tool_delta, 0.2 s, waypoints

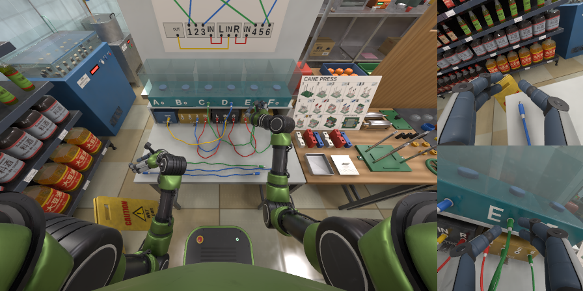R 190 506 602, 4 26 97, 91 -41 7, 27, tips 0 -23 145, 12 21 147, -12 22 147. L -364 577 307, -94 34 0, 14 38 91, 26, tips 0 22 146, 12 -21 147, -12 -21 147. Base. Head 0 55. Camera 1503, 0 82 57, 100 0 0

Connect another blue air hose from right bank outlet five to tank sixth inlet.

R501503461497497501501t500499500i500500500m500500500 L496502502500500500499t500500500i500500499m500499499 B500500500
